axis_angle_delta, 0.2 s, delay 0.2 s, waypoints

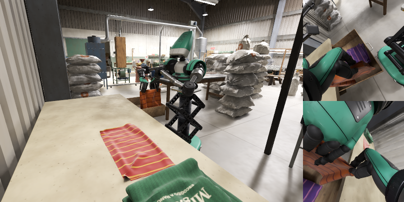R 498 -1 946, 25 16 -95, 0 99 17, 0, tips 15 35 124, 21 48 125, 5 49 126, -13 47 122, -28 49 109. L 353 -10 941, -5 12 -99, 0 99 12, 0, tips 15 -32 124, 21 -46 124, 5 -47 125, -12 -47 122, -28 -86 110. Base. Camera 1102 1232 1268, -47 -84 -29, -88 48 1

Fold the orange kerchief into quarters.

right position: 0.0 0.5 -0.9; rotation: 0.80 -0.60 0.01 0.3; thumb: 0.5 4.0 -2.1; index: -0.3 -2.1 -1.1; middle: 0.0 -1.3 -0.7; little: 0.0 0.0 0.0
left position: 0.0 0.5 -0.9; rotation: 0.97 0.25 0.05 0.3; thumb: 0.5 -3.8 -1.9; index: -0.2 2.0 -1.1; middle: 0.0 1.1 -0.6; ring: 0.0 0.0 0.0; little: 0.0 0.0 0.0
base: 0.0 -0.1 0.0
